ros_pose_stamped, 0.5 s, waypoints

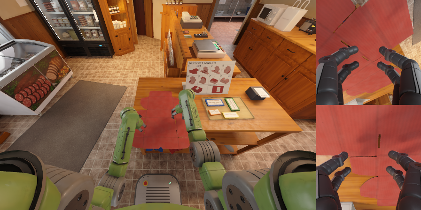R 551 -169 909, 10 -1 -99, 2 100 -1, 80, tips 19 -48 147, 18 48 147, -18 47 147, -18 -48 147. L 464 136 932, 34 0 -94, 62 75 22, 40, tips 18 28 147, 18 -28 147, -18 -28 147, -18 28 147. Base. Head 0 52. Camera 108 0 1606, 62 0 -79, 0 -100 0
right_pose: {position: {x: 0.5512, y: -0.1692, z: 0.9087}, orientation: {x: 0.009, y: 0.999, z: -0.003, w: 0.052}}
right_gripper: {position: 0.0798}
right_thumb: {thumb_x: 0.0186, thumb_y: -0.0479, thumb_z: 0.1466}
right_index: {index_x: 0.0184, index_y: 0.0479, index_z: 0.1467}
right_middle: {middle_x: -0.0184, middle_y: 0.0474, middle_z: 0.1469}
right_ring: {ring_x: -0.0184, ring_y: -0.0475, ring_z: 0.1469}
left_pose: {position: {x: 0.4643, y: 0.1363, z: 0.9323}, orientation: {x: 0.347, y: 0.922, z: 0.059, w: 0.159}}
left_gripper: {position: 0.0404}
left_thumb: {thumb_x: 0.0184, thumb_y: 0.0284, thumb_z: 0.1470}
left_index: {index_x: 0.0184, index_y: -0.0280, index_z: 0.1466}
left_middle: {middle_x: -0.0184, middle_y: -0.0280, middle_z: 0.1468}
left_ring: {ring_x: -0.0184, ring_y: 0.0280, ring_z: 0.1468}
base: {forward: 0.0000, left: 0.0000, turn_left: 0.000}
head: {pan: 0.000, tilt: 0.902}

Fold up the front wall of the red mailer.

right_pose: {position: {x: 0.5186, y: -0.0810, z: 0.9036}, orientation: {x: 0.007, y: 1.000, z: 0.001, w: 0.003}}
right_thumb: {thumb_x: 0.0186, thumb_y: -0.0481, thumb_z: 0.1466}
right_index: {index_x: 0.0184, index_y: 0.0475, index_z: 0.1470}
right_middle: {middle_x: -0.0184, middle_y: 0.0477, middle_z: 0.1469}
right_ring: {ring_x: -0.0184, ring_y: -0.0479, ring_z: 0.1469}
left_pose: {position: {x: 0.3708, y: 0.0797, z: 0.9236}, orientation: {x: 0.593, y: 0.777, z: 0.128, w: 0.170}}
left_gripper: {position: 0.0405}
left_index: {index_x: 0.0184, index_y: -0.0281, index_z: 0.1465}
left_middle: {middle_x: -0.0184, middle_y: -0.0279, middle_z: 0.1462}
left_ring: {ring_x: -0.0184, ring_y: 0.0278, ring_z: 0.1462}
base: {forward: -0.0002, left: 0.0000, turn_left: 0.000}
